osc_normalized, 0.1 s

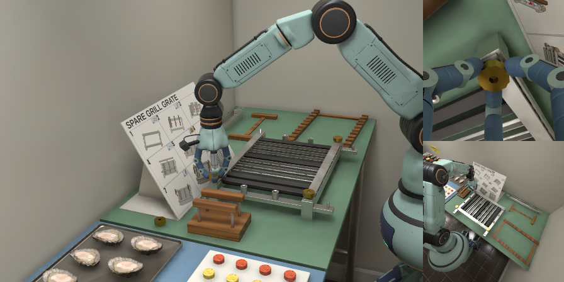R 524 23 81, 0 0 -100, 23 -97 0, 24, tips 0 -20 146, 17 10 146, -17 10 146. Base. Camera 328 1188 664, 16 -91 -38, -99 -15 -4

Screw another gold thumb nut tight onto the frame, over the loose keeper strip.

[0.000, 0.000, 0.000, 0.000, 0.001, -0.332, 0.87, 0.000, 0.000, 0.000, 0.000, 0.000, 0.000, 0.003, -0.014, -0.007, 0.000, 0.000, 0.000]
